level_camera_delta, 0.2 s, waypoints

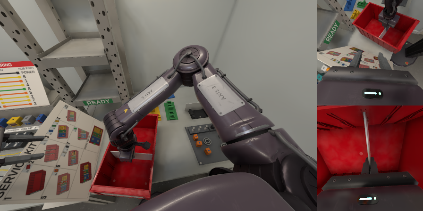R -131 566 203, 1 100 0, -7 0 -100, 2. L -386 339 146, 46 77 45, 46 23 -86, 50. Base. Head -24 45. Camera 647, 0 71 70, 100 0 0

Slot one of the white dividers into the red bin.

R500512499500500500498 L500500500 B500500500 E501500
